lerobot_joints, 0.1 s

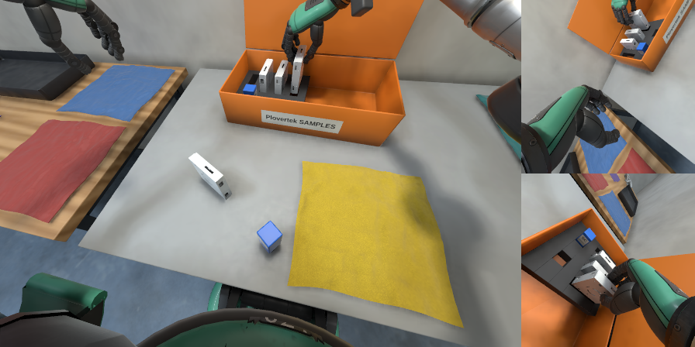R joints 106 8 -75 43 103 -69 -62, 699 27 115, 24 -1 -97, 2 100 0, 15, tips 15 34 123, 20 64 125, 4 64 125, -13 63 121, -28 62 109. L joints 90 96 -47 119 93 -76 -4, 471 390 209, 10 23 -97, -91 42 0, 45, tips 14 -16 124, 21 -77 125, 4 -77 125, -12 -77 122, -28 -79 109. Torso joints 141. Base. Head 12 44. Camera 190 17 360, 49 15 -86, 20 -98 -6
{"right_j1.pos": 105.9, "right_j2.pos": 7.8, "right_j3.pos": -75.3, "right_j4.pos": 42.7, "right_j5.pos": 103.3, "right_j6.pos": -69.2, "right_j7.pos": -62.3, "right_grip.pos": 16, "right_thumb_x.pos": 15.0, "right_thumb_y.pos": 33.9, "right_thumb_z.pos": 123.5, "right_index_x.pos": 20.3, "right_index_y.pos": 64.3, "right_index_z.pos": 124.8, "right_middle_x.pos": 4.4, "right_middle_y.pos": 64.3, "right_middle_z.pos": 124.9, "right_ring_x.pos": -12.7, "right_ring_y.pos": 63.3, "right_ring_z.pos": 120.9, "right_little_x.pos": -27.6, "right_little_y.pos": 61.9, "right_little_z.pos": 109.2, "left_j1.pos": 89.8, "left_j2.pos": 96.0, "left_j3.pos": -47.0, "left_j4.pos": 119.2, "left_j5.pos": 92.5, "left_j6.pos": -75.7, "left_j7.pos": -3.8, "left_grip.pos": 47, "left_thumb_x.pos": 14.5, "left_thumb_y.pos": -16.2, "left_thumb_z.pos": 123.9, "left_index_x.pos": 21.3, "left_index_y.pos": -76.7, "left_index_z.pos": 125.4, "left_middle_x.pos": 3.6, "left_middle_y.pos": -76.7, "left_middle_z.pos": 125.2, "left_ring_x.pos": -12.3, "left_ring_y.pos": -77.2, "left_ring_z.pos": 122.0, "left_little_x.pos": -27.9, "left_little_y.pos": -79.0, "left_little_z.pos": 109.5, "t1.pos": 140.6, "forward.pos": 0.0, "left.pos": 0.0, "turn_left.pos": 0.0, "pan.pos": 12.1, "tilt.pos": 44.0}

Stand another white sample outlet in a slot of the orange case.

{"right_j1.pos": 106.0, "right_j2.pos": 9.4, "right_j3.pos": -77.2, "right_j4.pos": 45.1, "right_j5.pos": 104.7, "right_j6.pos": -67.1, "right_j7.pos": -61.0, "right_grip.pos": 0, "right_thumb_x.pos": 15.0, "right_thumb_y.pos": 47.2, "right_thumb_z.pos": 118.8, "right_index_x.pos": 20.1, "right_index_y.pos": 55.6, "right_index_z.pos": 122.2, "right_middle_x.pos": 3.7, "right_middle_y.pos": 61.2, "right_middle_z.pos": 123.8, "right_ring_x.pos": -12.2, "right_ring_y.pos": 61.5, "right_ring_z.pos": 120.6, "right_little_x.pos": -27.6, "right_little_y.pos": 62.5, "right_little_z.pos": 109.2, "left_j1.pos": 89.9, "left_j2.pos": 96.0, "left_j3.pos": -47.0, "left_j4.pos": 119.2, "left_j5.pos": 92.5, "left_j6.pos": -75.8, "left_j7.pos": -3.8, "left_grip.pos": 48, "left_thumb_x.pos": 14.6, "left_thumb_y.pos": -16.0, "left_thumb_z.pos": 123.9, "left_index_x.pos": 21.3, "left_index_y.pos": -76.9, "left_index_z.pos": 125.4, "left_middle_x.pos": 3.7, "left_middle_y.pos": -76.0, "left_middle_z.pos": 125.1, "left_ring_x.pos": -12.2, "left_ring_y.pos": -76.6, "left_ring_z.pos": 122.0, "left_little_x.pos": -27.9, "left_little_y.pos": -79.2, "left_little_z.pos": 109.5, "t1.pos": 140.3, "forward.pos": 0.0, "left.pos": 0.0, "turn_left.pos": 0.0, "pan.pos": 12.1, "tilt.pos": 43.9}
